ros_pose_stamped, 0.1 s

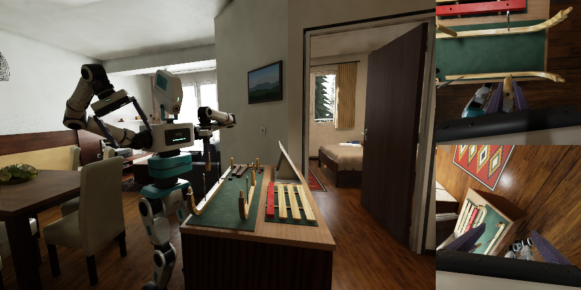R 408 -436 445, 27 32 -91, -60 -68 -41, 128. L 400 -18 275, -1 1 -100, 48 -88 -2, 24. Base. Camera 1139 -813 504, -63 76 -14, 77 63 -5
right_pose: {position: {x: 0.4081, y: -0.4358, z: 0.4448}, orientation: {x: -0.915, y: 0.344, z: -0.069, w: 0.200}}
right_gripper: {position: 0.1280}
left_pose: {position: {x: 0.3999, y: -0.0184, z: 0.2753}, orientation: {x: -0.968, y: -0.250, z: 0.003, w: 0.008}}
left_gripper: {position: 0.0239}
base: {forward: 0.0000, left: 0.0000, turn_left: 0.000}

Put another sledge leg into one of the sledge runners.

right_pose: {position: {x: 0.4082, y: -0.4346, z: 0.4454}, orientation: {x: -0.915, y: 0.344, z: -0.070, w: 0.201}}
left_pose: {position: {x: 0.4014, y: -0.0266, z: 0.2767}, orientation: {x: -0.969, y: -0.247, z: 0.001, w: 0.005}}
left_gripper: {position: 0.0003}
